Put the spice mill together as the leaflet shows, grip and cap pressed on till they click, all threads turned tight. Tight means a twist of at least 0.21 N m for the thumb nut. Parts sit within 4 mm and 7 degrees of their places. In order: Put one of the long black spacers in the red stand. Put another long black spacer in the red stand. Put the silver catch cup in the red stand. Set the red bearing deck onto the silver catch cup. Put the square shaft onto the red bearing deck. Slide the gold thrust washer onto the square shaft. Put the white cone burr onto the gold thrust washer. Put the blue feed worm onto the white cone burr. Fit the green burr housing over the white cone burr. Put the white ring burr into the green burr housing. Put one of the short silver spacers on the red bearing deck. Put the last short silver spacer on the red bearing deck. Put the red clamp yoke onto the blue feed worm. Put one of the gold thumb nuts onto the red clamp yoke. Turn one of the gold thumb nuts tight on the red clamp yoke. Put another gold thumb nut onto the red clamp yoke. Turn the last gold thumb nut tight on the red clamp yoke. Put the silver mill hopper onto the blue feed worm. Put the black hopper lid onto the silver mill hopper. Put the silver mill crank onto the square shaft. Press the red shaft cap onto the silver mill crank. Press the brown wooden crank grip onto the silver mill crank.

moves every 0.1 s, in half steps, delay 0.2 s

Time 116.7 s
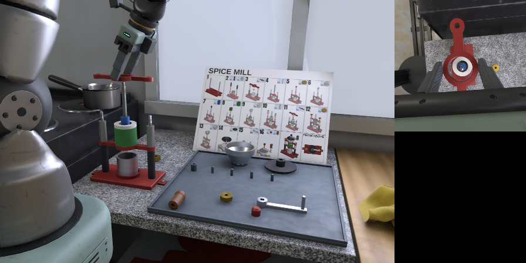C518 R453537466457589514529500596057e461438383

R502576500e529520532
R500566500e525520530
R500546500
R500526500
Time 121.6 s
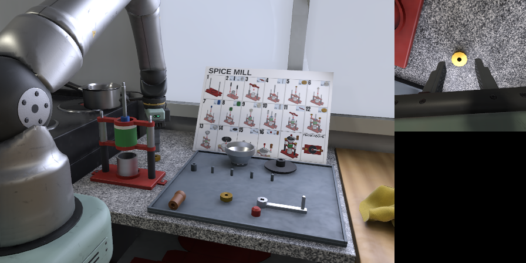C518 R470595498500600500474500597046e468477430

R500532500500492500500
R500518500
hold
hold
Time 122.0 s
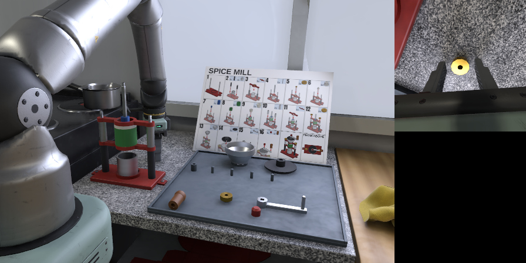C518 R470602497500600500464500593046e469481432

hold
R500500500500500500460
R500500500500500500460
R500500500500500500466
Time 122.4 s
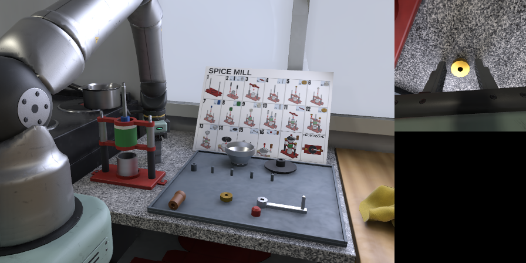C518 R470603497500600501463500593046e469482432

hold
R500496500
R500482500
R500462500
R500434500
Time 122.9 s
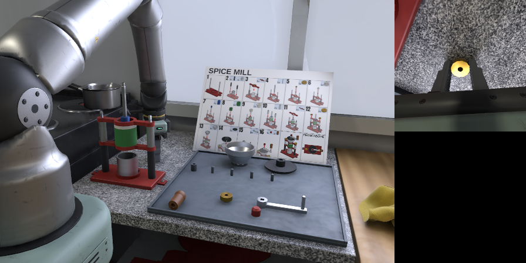C518 R470603497500600501463500593028e469481432

R498410498
R493400493
R486398486e493442455
R474402478498498500500
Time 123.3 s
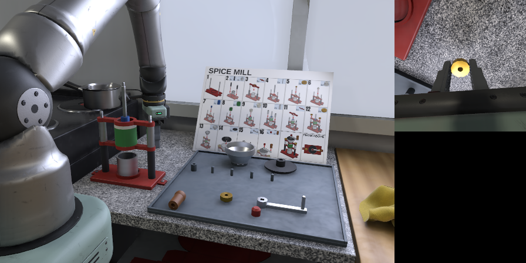C518 R470589497500600501464499593028e468473427

R461408470498496500500
R447418460500494500500
R440430451500492500500
R433442446498492500500
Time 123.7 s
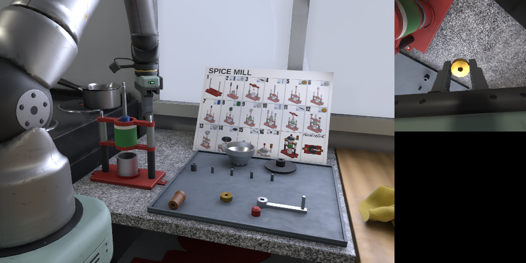C518 R464567492500600501462500593028e464459416

R428452442498494500500
R426458441498494500500
R430468442498492500500
R449498457
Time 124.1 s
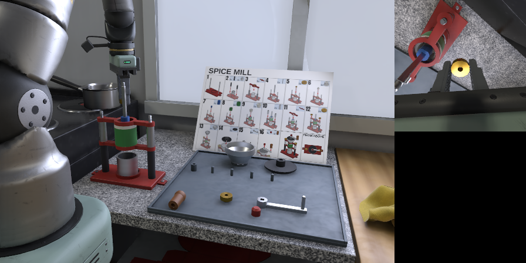C518 R450554480500600501457500590028e456447403

R472524476500498500500
R489524492
hold
hold
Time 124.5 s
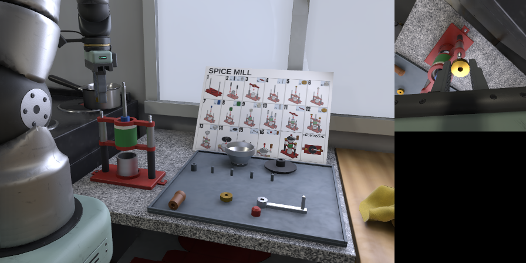C518 R438553471500600500454500589028e451443397

hold
R502508500
R502516500
R500518500500500502500
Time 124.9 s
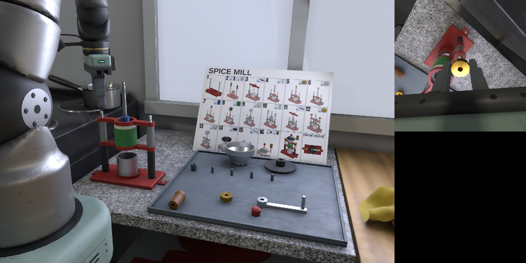C518 R438554470500600500454500589028e451443398

R500514500
R500512500
R500514500
R500514500
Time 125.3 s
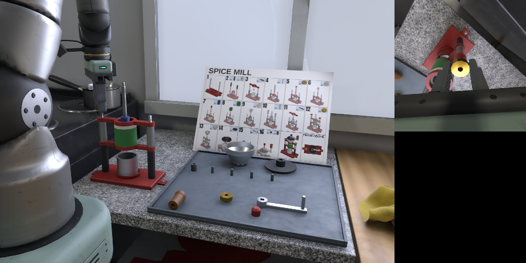C518 R438557470499600500454499589028e451444399

R500512500
hold
R500504500
hold
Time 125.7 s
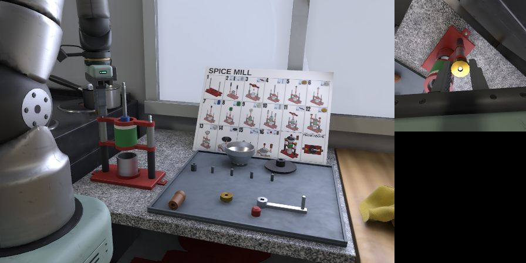C518 R438560470500600500454499589028e452445401

hold
R498504500498538500500e497500505
R498504500498578500500
R498504500500592500500
R500504500500592500500
R500504500498594500500
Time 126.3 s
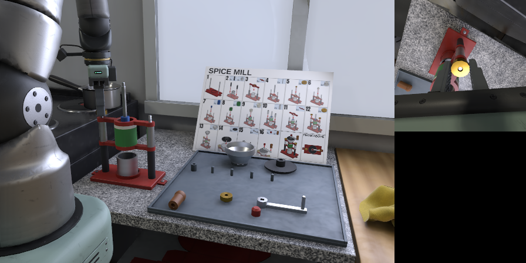C518 R438560470500600500481500598028e450444401

R498504500498594500500
R498504500500594500500
R498504500500592500500e484500501
R498504500498592500500
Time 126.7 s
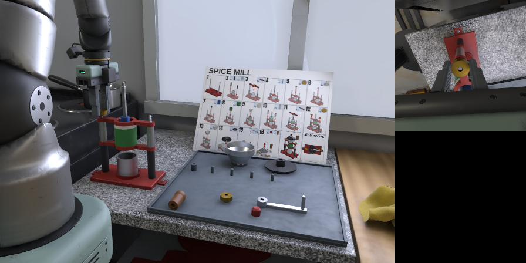C518 R438560471500600501550500587028e444444401

R498504500500586500500
R498504498500554500500
hold
R498504498500504502500
